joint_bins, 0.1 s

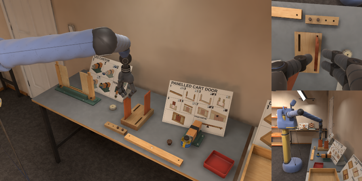R joints 104 56 -125 91 -67 7 33, 771 -527 229, -1 0 -100, -1 100 0, 20, tips 0 -22 176, 15 21 178, -15 21 178. Torso joints 892. Base. Camera -259 -1312 1101, 69 48 -54, 56 -83 -2

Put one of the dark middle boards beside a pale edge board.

127 127 126 127 131 128 128 33 128 128 128 128 128 128 128 128 128 125 128 128 128
